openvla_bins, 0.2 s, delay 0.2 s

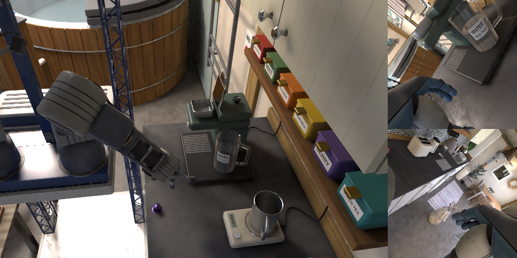R -354 18 521, -4 73 68, 15 67 -72, 81, tips 13 -10 103, 18 89 104, 3 90 105, -11 90 102. L -68 166 1040, -4 73 68, -11 67 -73, 54, tips 13 -6 104, 20 -73 105, 5 -73 105, -9 -34 55. Camera 1851, 4 -74 -68

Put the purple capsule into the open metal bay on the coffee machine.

128 128 128 128 128 128 255 128 128 128 128 128 128 128 128 128 128 128 128 114 145 134 130 112 112 171 128 128 128 128 128 128 128 128 128 128 128 128
